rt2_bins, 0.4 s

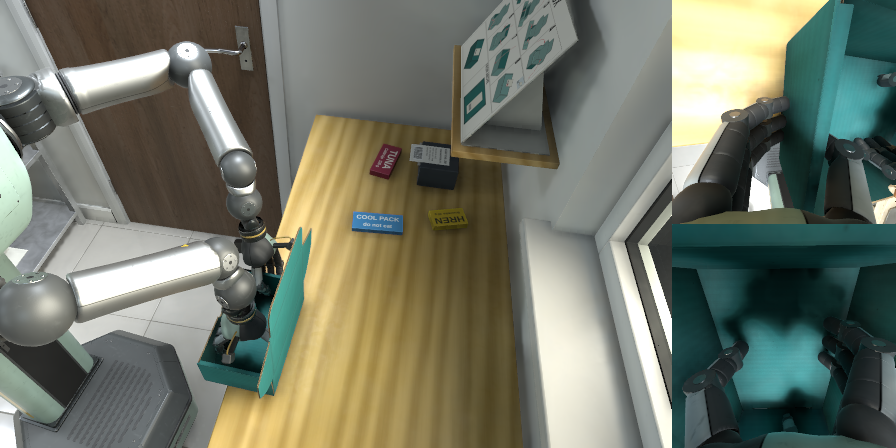R 583 69 820, -1 0 -100, -99 -13 1, 87, tips 0 -52 145, 23 52 146, 0 53 147, -23 49 146. L 567 228 829, 24 -22 -95, 5 -97 24, 5, tips 0 19 143, 23 -3 145, 0 -4 145, -23 -5 146. Base. Camera 888 -352 1810, -17 63 -76, 96 27 1

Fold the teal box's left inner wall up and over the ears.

0 132 102 131 128 128 116 89 128 127 128 128 128 128 128 128 128 128 130 128 139 103 128 129 128 115 255 128 128 128 128 128 128 128 128 128 128 128 128 128 128 128
